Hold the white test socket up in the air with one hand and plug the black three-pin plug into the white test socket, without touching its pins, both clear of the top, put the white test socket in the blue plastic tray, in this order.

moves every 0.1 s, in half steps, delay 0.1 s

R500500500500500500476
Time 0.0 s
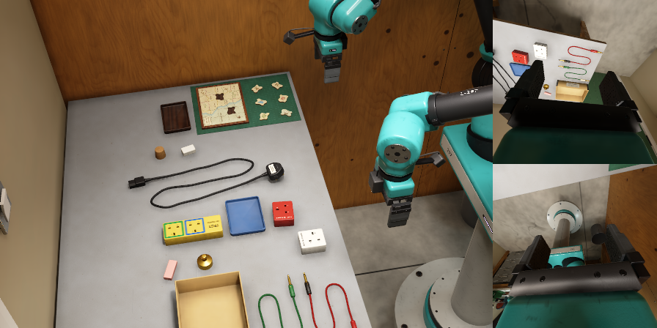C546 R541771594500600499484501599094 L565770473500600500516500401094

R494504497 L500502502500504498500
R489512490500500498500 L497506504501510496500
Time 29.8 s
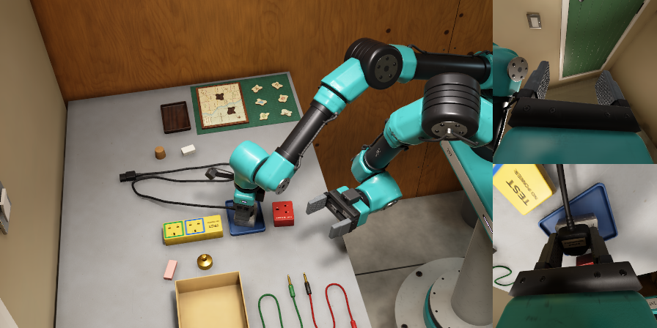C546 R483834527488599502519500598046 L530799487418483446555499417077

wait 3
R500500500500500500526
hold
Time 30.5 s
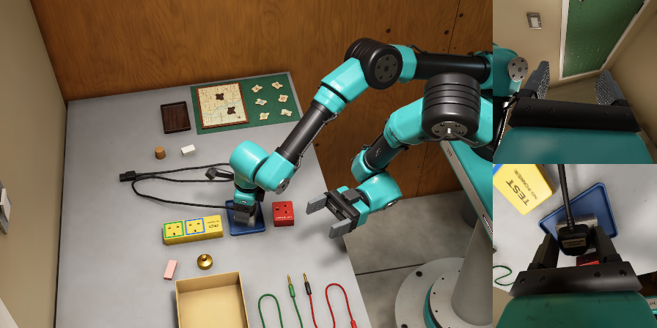C546 R483834527488599502519500598065 L530799487418483446555499417077

hold
hold
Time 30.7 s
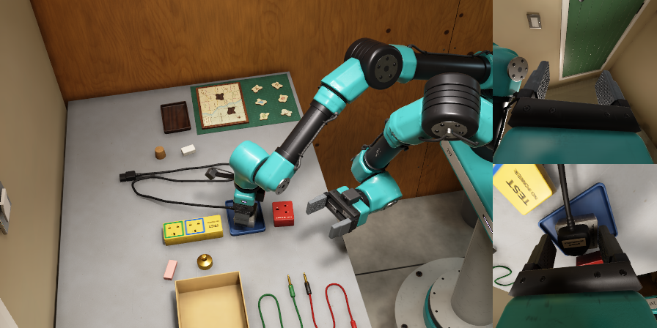C546 R483834527488599502519500598072 L530799487418483446555499417077

R500496500
R500482500
R500460500
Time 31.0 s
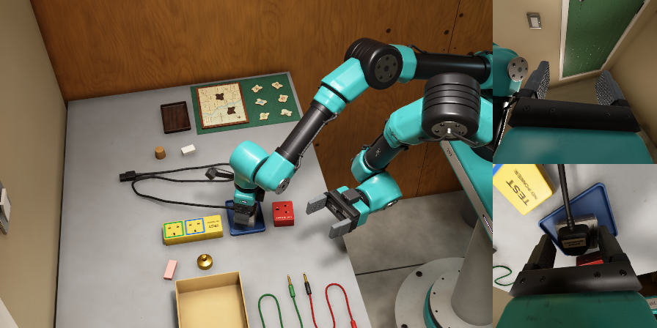C546 R483834527488599502519500598072 L530799487418483446555499417077

R500422500
R500402500
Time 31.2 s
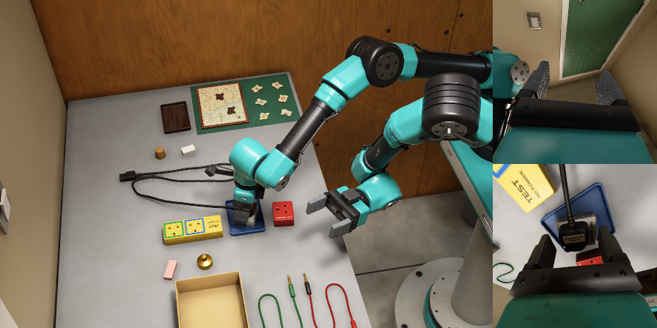C546 R483830527488599502519500598072 L530799487418483446555499417077

R500418500
R500458500
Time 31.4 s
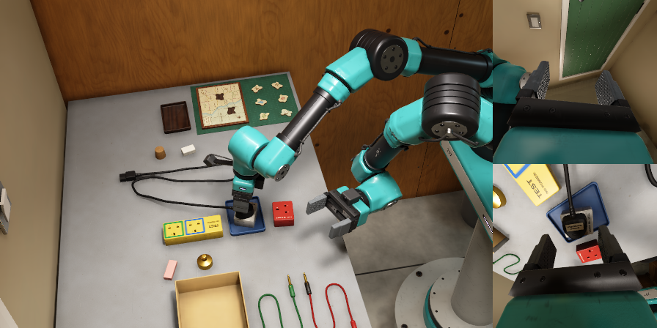C546 R483822527488599502519500598072 L530799487418483446555499417077

R498484500
hold
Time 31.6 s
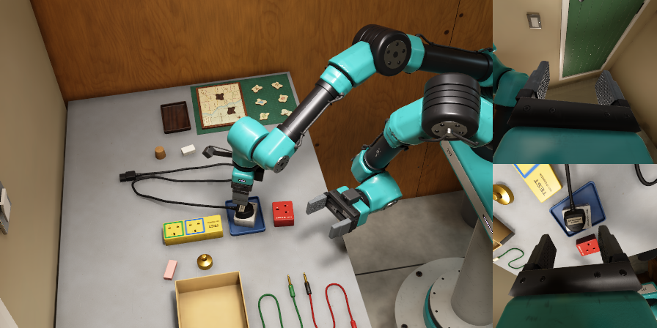C546 R483814527488599502519500598072 L530799487418483446555499417077

R500502500
hold
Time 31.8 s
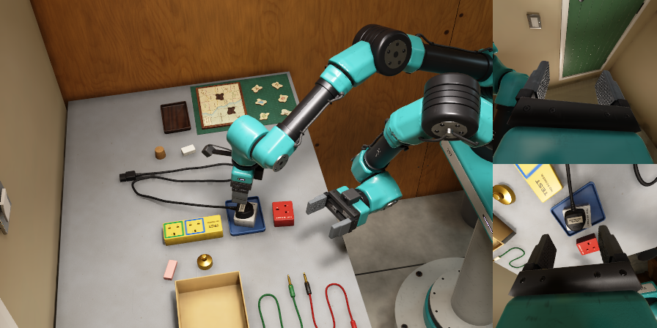C546 R483813527488599502519500598072 L530799487418483446555499417077

hold
hold
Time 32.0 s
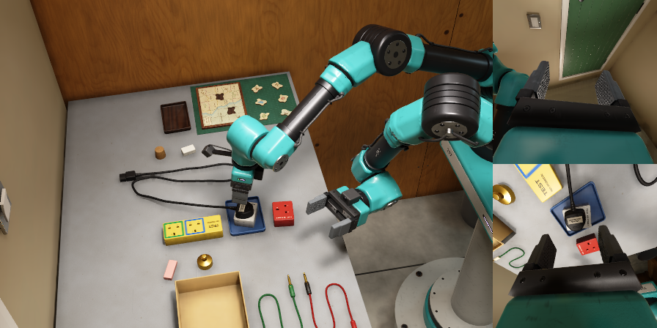C546 R483814527488599502519500598072 L530799487418483446555499417077

hold
hold
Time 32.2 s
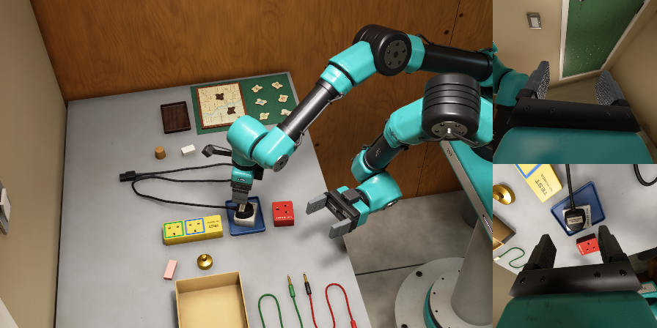C546 R483814527488599502519500598072 L530799487418483446555499417077

hold
hold
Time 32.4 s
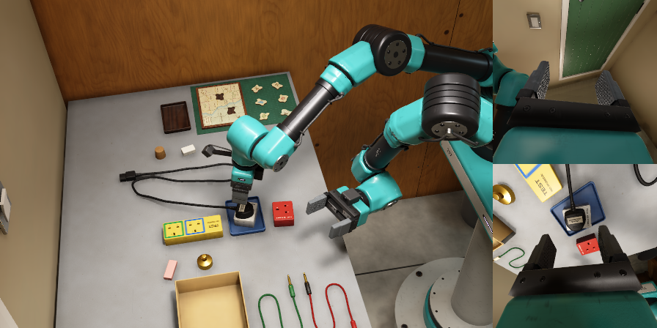C546 R483814527488599502519500598072 L530799487418483446555499417077

done
